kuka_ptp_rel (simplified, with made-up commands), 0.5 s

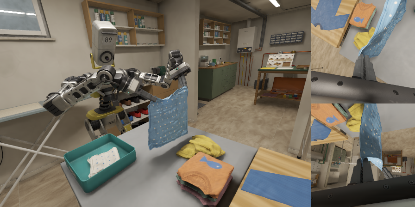R joints 79 33 -55 78 92 -64 -40, 616 -83 287, 44 69 -58, -90 33 -28, 2. L joints 74 25 -34 81 57 -95 132, 613 156 290, 53 -31 -79, -85 -20 -49, 2. Torso joints 342. Base. Camera 1044 -481 460, -69 66 -31, 71 70 -7

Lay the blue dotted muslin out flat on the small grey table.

R: PTP_REL {A1 -2.78, A2 3.94, A3 -1.37, A4 7.14, A5 1.19, A6 0.36, A7 0.24}
R: GRIP(0.0)
L: PTP_REL {A1 -7.28, A2 4.44, A3 1.49, A4 11.57, A5 1.45, A6 0.83, A7 5.11}
L: GRIP(5.0)
